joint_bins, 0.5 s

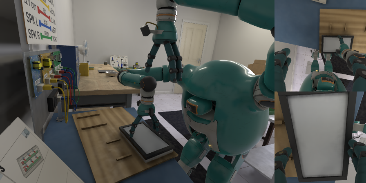R joints 93 54 -62 127 84 -96 -90, 380 -98 69, -1 0 -100, -100 -3 1, 126, tips 0 -73 145, 12 70 147, -12 71 147. L joints 145 51 -75 88 -57 106 -15, 438 44 381, 0 0 -100, 0 -100 0, 126, tips 0 75 145, 12 -74 147, -12 -74 147. Torso joints 388. Base. Camera 732 414 445, -48 -83 -28, -87 48 7

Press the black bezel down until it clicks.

164 153 144 129 180 119 122 254 128 129 128 128 129 128 128 128 128 127 128 127 129 128 127 128 255 128 128 128 128 128 128 128 128 128 130 128 128 128
